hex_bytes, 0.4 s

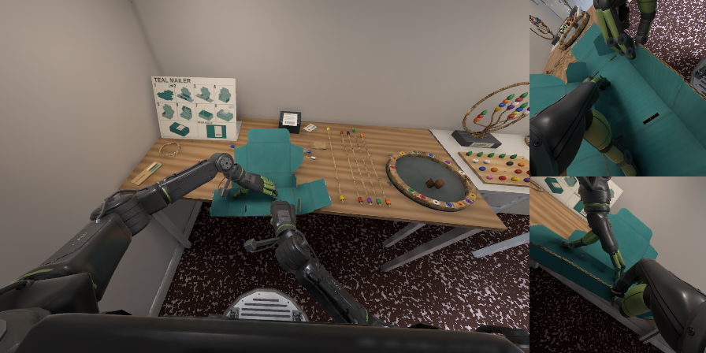R 35 575 304, -8 91 41, -3 -42 91, 0, tips 15 37 123, 21 49 124, 5 49 124, -10 40 62, -21 39 56. L -40 618 399, 0 100 2, -100 0 3, 96, tips 15 36 106, 21 -130 107, 4 -130 108, -12 -131 104, -31 -125 83. Base. Head 2 50. Camera 1417, 0 77 64, 100 0 0

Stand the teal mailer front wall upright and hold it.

802864815A8E7E981BFFF8008008007F87EE8047FF7EF8008017FE7DF7FA7FE7EE8018017FF800800800000800800800800800800800800800800800800800800800800800800800800
